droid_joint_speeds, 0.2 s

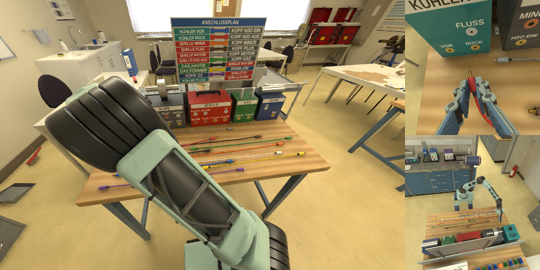R joints -63 38 -29 82 -1 34 34, 589 421 91, 55 11 -83, 19 -98 0, 14. Torso joints 252. Base. Head -9 41. Camera 3 122 546, 74 -11 -66, -15 -99 0

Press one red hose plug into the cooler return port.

[-0.10, 0.49, -0.26, -0.48, 0.03, 0.29, 0.65, 1.00, 0.000, 0.000, 0.000, 0.00, 0.00, 0.00]
